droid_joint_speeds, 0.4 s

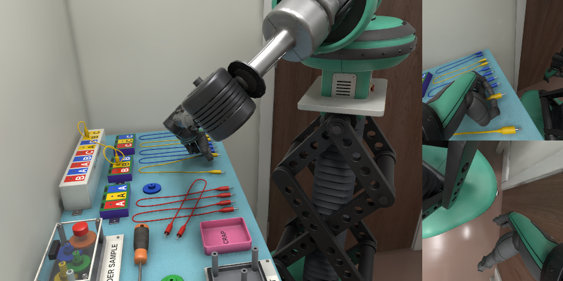R joints -3 22 -68 35 20 -20 51, -21 -270 450, -68 -6 -73, 73 -6 -68, 96, tips 15 -12 123, 21 106 124, 4 106 125, -13 107 122, -28 104 102. L joints 36 57 -72 105 93 -38 -24, 324 101 820, -33 -23 -91, -56 83 -1, 1, tips 18 -33 106, 19 -55 108, 7 -44 67, -9 -40 59, -21 -40 54. Torso joints 349. Base. Camera -103 953 1319, 40 -81 -42, -90 -43 -3

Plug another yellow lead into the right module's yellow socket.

[0.01, -0.02, -0.01, -0.04, 0.02, 0.01, -0.02, 0.00, 0.000, 0.000, 0.000, 0.000, 0.000, 0.000, 0.000, 0.000, 0.000, 0.000, 0.000, 0.000, 0.000, 0.000, 0.000, 0.35, 0.09, -0.01, 0.41, -1.02, -0.07, 0.70, 1.00, 0.000, 0.000, 0.000, -0.001, -0.003, 0.002, 0.000, -0.003, -0.001, -0.003, -0.005, -0.002, -0.001, -0.003, -0.002, 0.002, 0.000, 0.000, 0.000]
